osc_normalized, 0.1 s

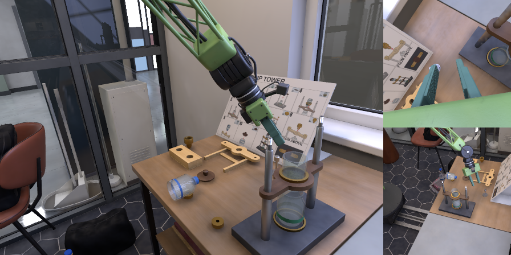R 1136 -80 152, 40 -36 -84, -67 -74 0, 38. Base. Camera 625 -454 445, 49 79 -37, 83 -55 -8

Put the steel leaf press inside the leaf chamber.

[0.088, 0.072, -0.083, 0.001, -0.002, 0.071, 0.27, 0.000, 0.000, 0.000]
